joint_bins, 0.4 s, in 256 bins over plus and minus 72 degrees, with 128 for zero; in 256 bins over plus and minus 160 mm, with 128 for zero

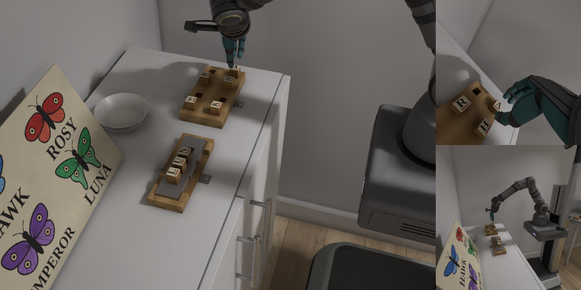R joints 4 27 5 98 -45 62 112, 502 -103 80, 0 1 -100, 5 -100 -1, 28, tips 13 19 104, 18 60 105, 3 60 106. Torso joints 479. Base. Camera 229 804 728, 23 -68 -70, -95 -32 -1

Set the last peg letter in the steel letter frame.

128 130 127 127 129 128 129 90 128 128 128 128 128 128 128 128 128 128 128 128 128
